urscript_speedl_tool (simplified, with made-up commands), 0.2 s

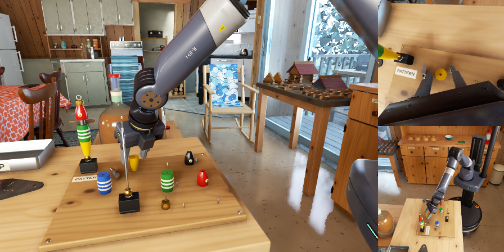R -149 279 590, -30 87 38, 78 0 63, 46. Camera 320, 0 31 95, 100 0 0

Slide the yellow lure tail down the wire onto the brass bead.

speedl(in_tool([0.000, 0.000, 0.000, 0.00, 0.00, 0.00]), a=5)
rq_move(242)
